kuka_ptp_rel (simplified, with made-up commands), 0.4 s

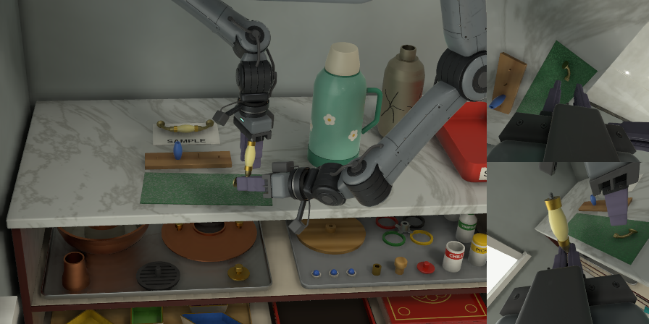R joints 3 21 -116 75 53 8 45, 71 76 108, 45 83 -32, 77 -54 -33, 7. L joints 53 15 -121 97 -52 -40 105, 205 65 86, 0 0 -100, -89 -45 0, 28. Torso joints 702. Base. Camera -1371 81 1043, 85 0 -52, 2 -100 3

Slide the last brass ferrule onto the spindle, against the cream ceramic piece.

R: GRIP(0.0)
L: PTP_REL {A1 -1.89, A2 -0.85, A3 -0.95, A4 -4.32, A5 3.65, A6 0.79, A7 -3.63}
